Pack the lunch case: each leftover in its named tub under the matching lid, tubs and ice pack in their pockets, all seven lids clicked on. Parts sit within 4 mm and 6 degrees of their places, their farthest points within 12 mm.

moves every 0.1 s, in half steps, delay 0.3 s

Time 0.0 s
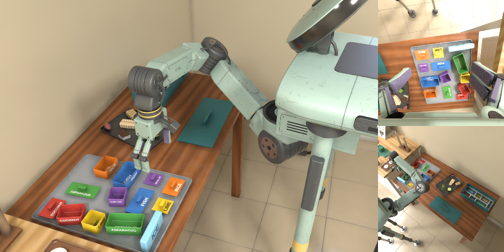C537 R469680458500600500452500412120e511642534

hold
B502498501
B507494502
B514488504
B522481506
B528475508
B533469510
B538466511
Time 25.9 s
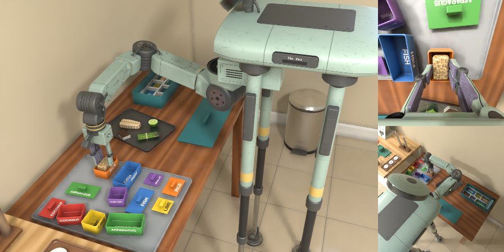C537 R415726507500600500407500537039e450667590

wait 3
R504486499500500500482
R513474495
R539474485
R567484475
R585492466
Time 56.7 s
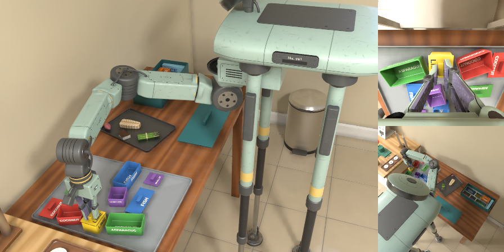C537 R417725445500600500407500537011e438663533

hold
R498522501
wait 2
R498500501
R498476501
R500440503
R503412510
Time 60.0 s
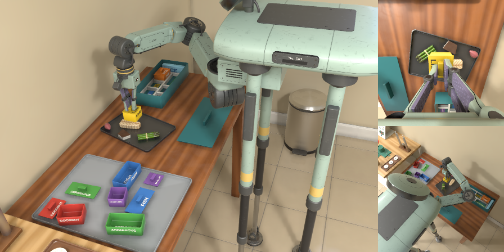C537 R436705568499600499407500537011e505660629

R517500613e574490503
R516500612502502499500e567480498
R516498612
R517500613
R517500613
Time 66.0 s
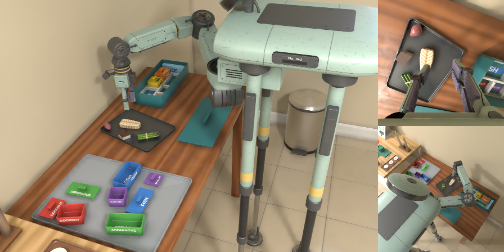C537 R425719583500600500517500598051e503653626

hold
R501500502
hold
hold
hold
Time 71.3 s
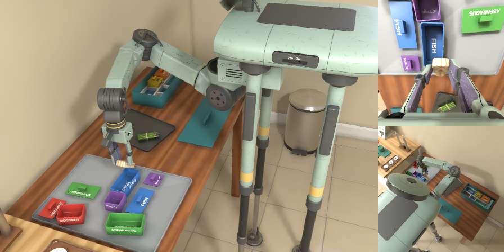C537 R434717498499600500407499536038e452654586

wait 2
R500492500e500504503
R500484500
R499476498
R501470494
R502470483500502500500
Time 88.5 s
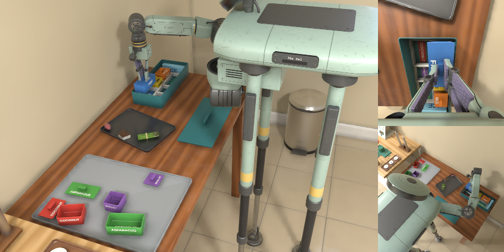C537 R441715632501600500407501537011e530668633

R500524500
R500512500
hold
hold
R500502500500500500514
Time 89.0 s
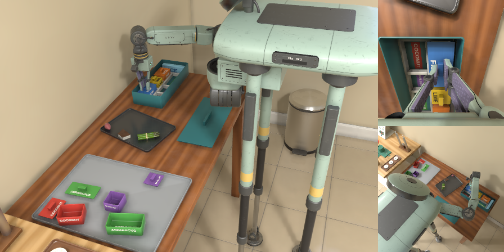C537 R441725632500600500407500537011e531672634

hold
hold
hold
hold
hold
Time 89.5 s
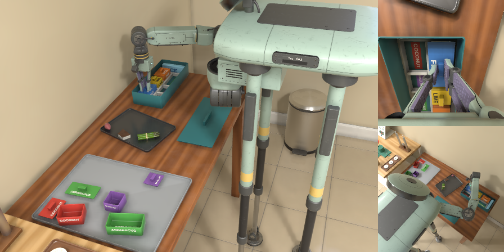C537 R441725632500600500407500537021e531672634

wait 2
R497484500
R498466497500498500509
R493454488500494500500
R485458474500486500500
R468472449500476500500
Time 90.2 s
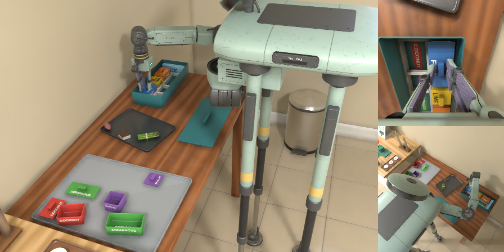C537 R440723632500600500407500537025e530670634

R455488426500468500500
R449498415500466500500
R448500411500464500500
R449500413500466500500
R447500409500464500500
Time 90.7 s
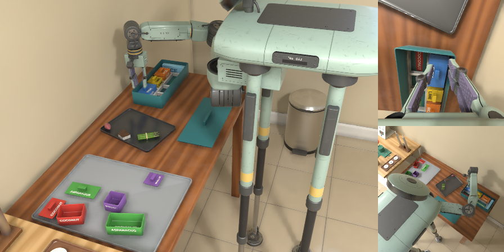C537 R433716619500600500402500518034e520667633

R447500412500464500500
R445500411498464501500
R448502414498464501500
R449506413498464501500
R448516414500464500500
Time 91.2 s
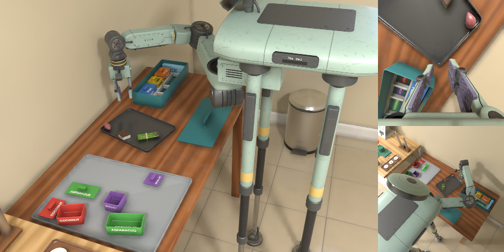C537 R419716596500600501401500486034e500666629

R454526425500468500500
R467534445500474500500
R483534472498482501500
R494522489
R499508498
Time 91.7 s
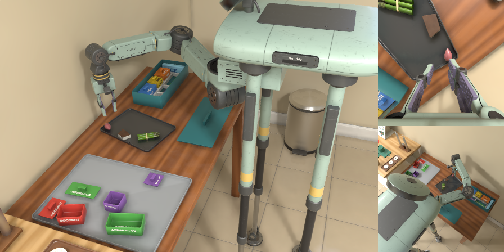C537 R406720574501600500410501456034e481668621

hold
hold
hold
hold
hold
R500512497505496503500
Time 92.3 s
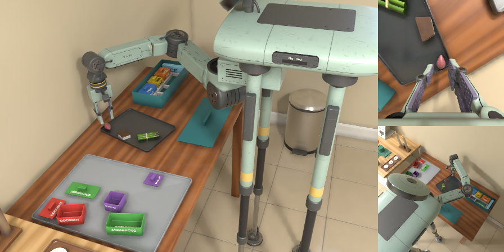C537 R405724572500600500413500451034e481670621

R500524497509494505500
R500534497511496507500
R500534500509498505500
R500528500505500503500
R501520502
R501510502
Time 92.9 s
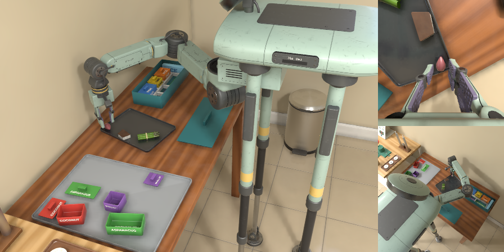C537 R405730572496600507414500448034e480671621

R500504500
hold
R500500500500500500487
hold
hold
hold
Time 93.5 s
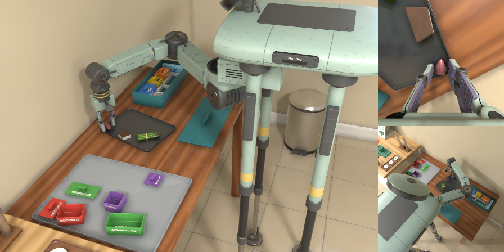C537 R405732572495600507414500449034e480672621

hold
hold
R500500500500500500497
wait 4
R499480498500498500500
R501460492499496498500
R506446465499488498500
R512448435498482497500
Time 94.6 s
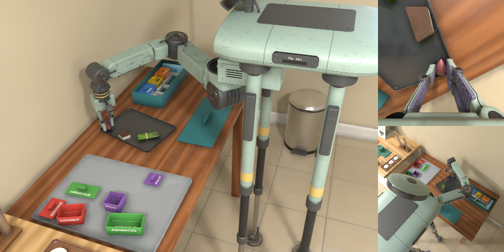C537 R405732572495600507414500448024e480671621

R517458408499478496500
R518474397499478496500
R518486387499476498500
R519496388499476498500
R521498387498476497500e442504449
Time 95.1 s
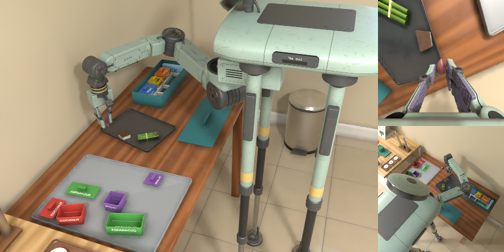C537 R408720557497600506422501437024e473665615

R520500386498478497500
R520500383498476497500
R521500384498476497500
R520500386496476498500
R520500386496476498500
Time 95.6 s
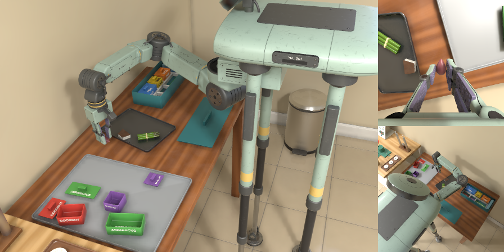C537 R413719527498600504438502422024e458665600

R521500387497476500500
R521500387497476500500
R521500387496476498500
R517500395496478498500
R515500412497482500500
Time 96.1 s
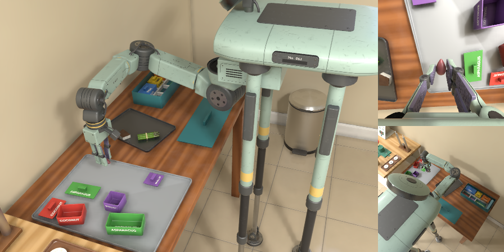C537 R418719496499600502457501410024e445664579

R510500441498488501500
R506500472
R501500492
hold
hold
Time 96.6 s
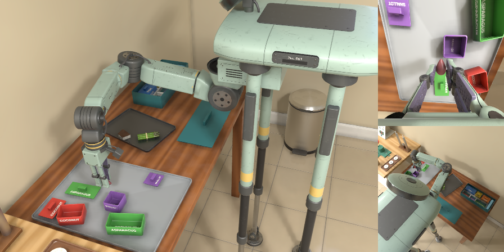C537 R422719474500600500471500404024e439665562

hold
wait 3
R513500485
R527502466500502500500
R536510454
R534518456500504500500
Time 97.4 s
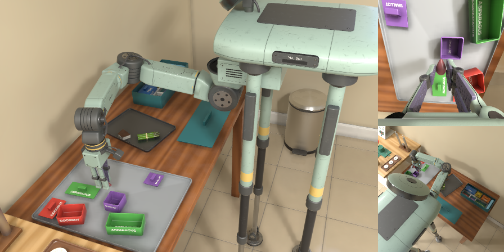C537 R422719474499600500471500404024e439665562

R522528473
R509534488
R502532499499500498500
R500524500
R500520500
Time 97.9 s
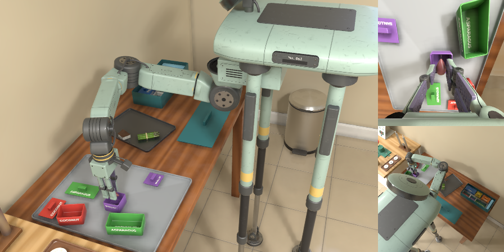C537 R430723464499600500469500405024e438666554

R500518500
hold
hold
R500500500
hold
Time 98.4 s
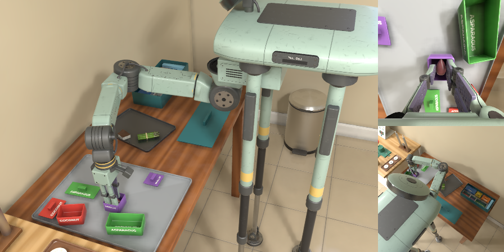C537 R430729464500600500469500405024e437669555

R500500500502500499503
hold
hold
hold
R500500500500500500497
hold
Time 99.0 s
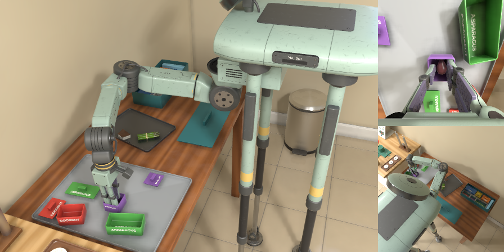C537 R430729464501600500469501405025e437669554

hold
hold
hold
hold
R500484500
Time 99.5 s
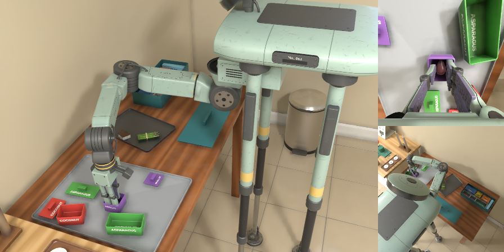C537 R430729464501600500469501405023e437669554

R502468503500502500505
R514462515498518501500
R528468526498538501500
R540480538500556500500
R543490542502566499500
R544498544502574499500
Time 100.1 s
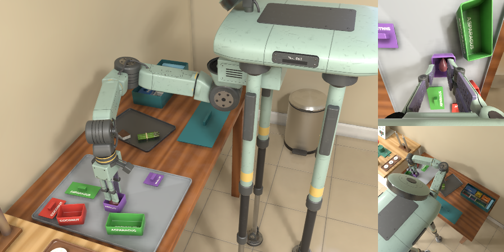C537 R433723467500600500457500410028e439665558

R543500542500576500500
R542500541500576500500
R540500538500574500500
R541500539499574498500
R544502540500574497500e520480538
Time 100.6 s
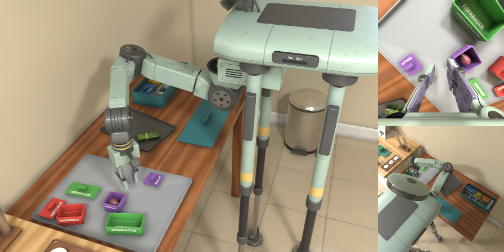C537 R444722478500600500411499455028e443658569

R546506543502574499500e522478538
R546510543502572499500e518496539
R536518536500556500500e506524533
R524524524500536500500e499528521
R513518510502518499500
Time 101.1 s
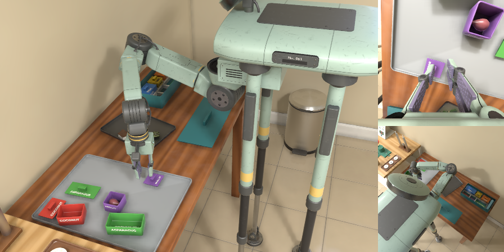C537 R456723489500600500402500520028e448653579

R505506503
R500500500
hold
hold
hold
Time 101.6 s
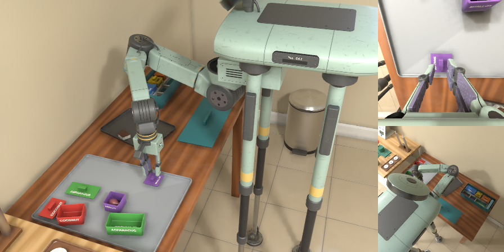C537 R459726492500600500407500536028e448657582

hold
hold
R500518500498502501500
R501534502
R500536503
R500526500
R500516500
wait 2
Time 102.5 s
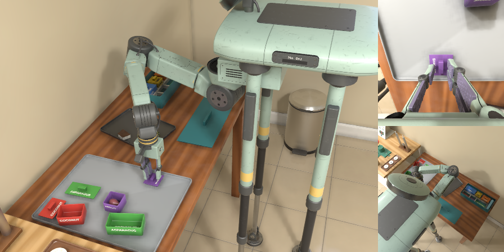C537 R459732493500600500407500537028e447659582

R500502500500500500490
R500502500500500500490
R500502500500500500490
R498502501500500500490
R498500501500500500491
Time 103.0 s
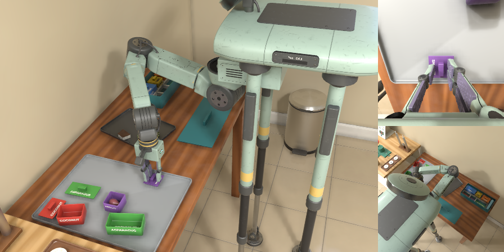C537 R459733492500600499407500537026e447660581

R500500500500500500485
hold
hold
hold
hold
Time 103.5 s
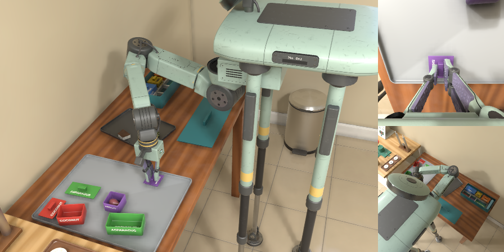C537 R459733492500600499407500537011e447660582

R499482498500506500500
R496462498500516500500
R486452488500540500500
R474454480500562500500
R466464473500574500500e496486475
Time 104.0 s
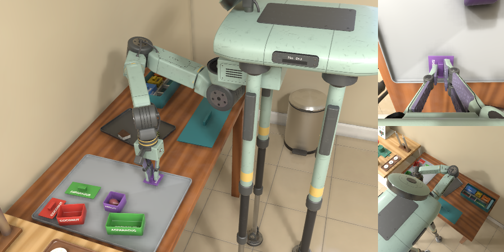C537 R459729492500600499409500542011e448658582

R464474470500576500500e487506474
R465484469500574500500e488500471
R464488470500574500500e492488471
R465492471501574502500e486508473
R464494470500574503500e485514471
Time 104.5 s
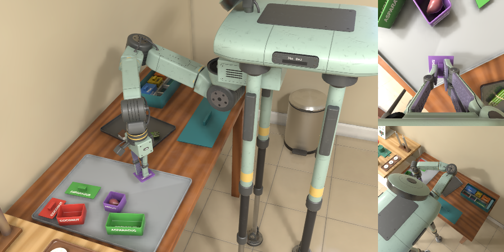C537 R451721485500600500451500587011e447654576

R459496466498572501500e491498469
R457496465500568500500e496482465
R464498470500554500500e495488468
R472500477500536503500
R483500488500518503500
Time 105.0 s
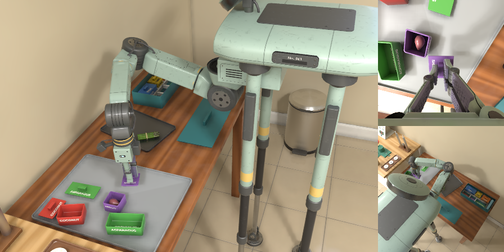C537 R440719477500600500515500599011e444653567

hold
R500500500
hold
hold
hold
hold
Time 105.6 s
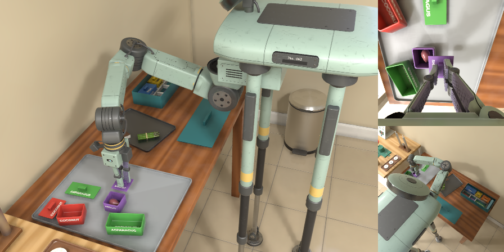C537 R436719474499600500531500595011e443652564

hold
R489500483
R477502464
R469510453
R469518453499500498500
R478524469
R492526486
R500522500
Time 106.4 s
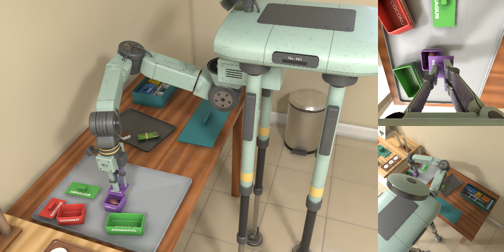C537 R432721467500600501531499595011e441654555

R501522502
R500520500
R500524500
R498524501
hold
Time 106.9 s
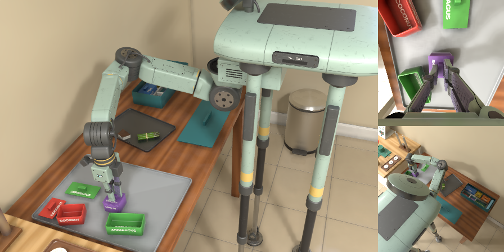C537 R430725464500600500531500595011e440657554

hold
R500502503
R501478504500498500500
R503444520500490500500
R509418541500482500500
R513426571500476500500
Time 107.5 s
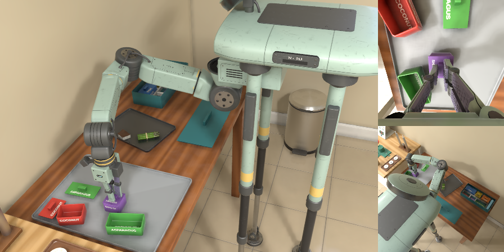C537 R430724464500600500531500595011e440656554

R515446595502472499500e526486589
R519464609502472499500
R521476611500474497500
R523482614502474499500
R521488615502472499500
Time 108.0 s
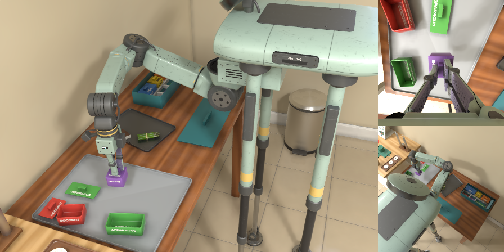C537 R433708483499600499510501599011e447650573

R523494617502472499500e554530602
R523498617502472496500
R521500615503472498500
R520500614502474499500
R521500615502474499500e592520585
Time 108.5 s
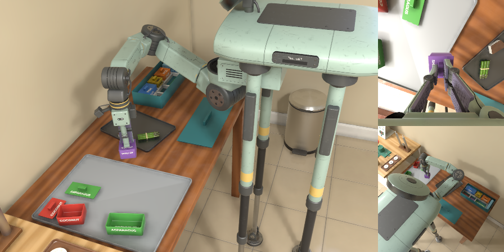C537 R439705513500600499485501599011e461655601

R523500617502474499500e604510578
R521500615502472499500e614500568
R521500615502472499500e620496559
R520500614502474499500e621488545
R521500615500474500500e621502538
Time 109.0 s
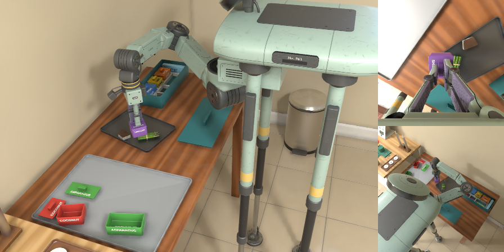C537 R445705544500600500462500592011e487660622

R522502612500474500500e617500526
R520502614502472499500e612502519
R520500614502472499500e605494507
R521500615502472499500e596502503
R520498614502474499500e588490495
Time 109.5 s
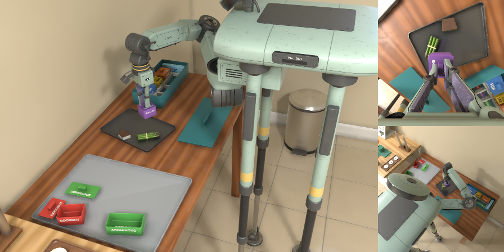C537 R450705574500600500441500581011e518660631

R521500615500472500500e579494491
R521500611500472500500e571488487
R520500614503472500500e558498490
R519498612503474500500e541508494
R520500614500472500500e540494489
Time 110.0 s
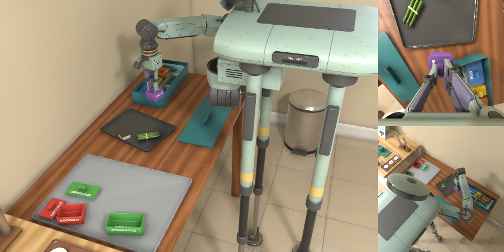C537 R456705604500600499423501563011e541659630

R520500614500472500500e530490489
R520498606503474500500
R513506581503480500500
R508512552502486499500
R503510526
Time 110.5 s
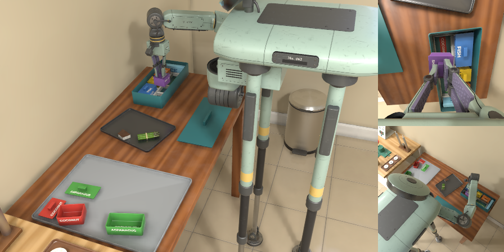C537 R462705633500600499410500543011e550660628

R501502507
hold
hold
hold
hold
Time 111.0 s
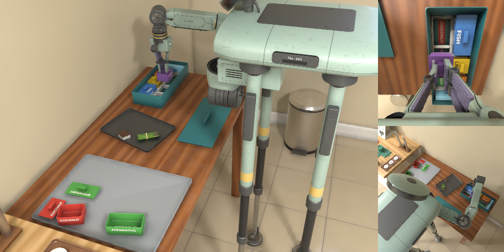C537 R463707641501600500407501537011e551662628

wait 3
R497514500
R494530499501498502500
R497552500
R500566500
R500562500498500501500
R500550500
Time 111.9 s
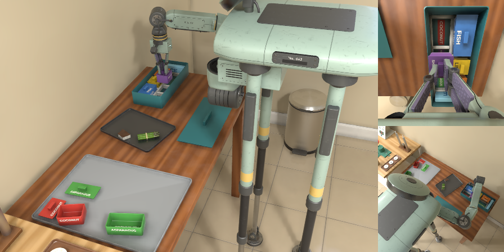C537 R462711640500600501407500537011e551665629

R500534500
R500524500
R500514500
hold
hold
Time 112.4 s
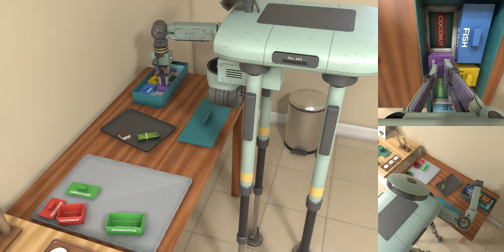C537 R462725641500600500407500537011e552671630

R500502500500500500514
hold
hold
hold
hold
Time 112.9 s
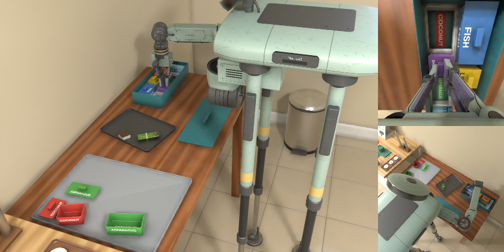C537 R462725641499600500407499537014e552671630

hold
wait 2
R500482500
R499462496500498500519
R491452482500492500500
R482460464500482500500
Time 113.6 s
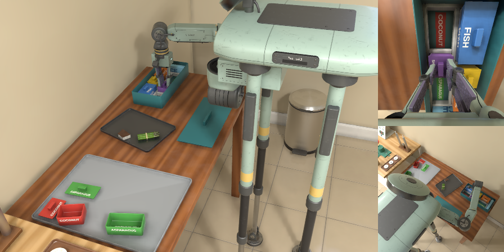C537 R462725640499600500407499537025e552671630

R468476433500472500500
R457490409500466500500
R453498397499464498500
R449500393500460500500
R450500394500460500500
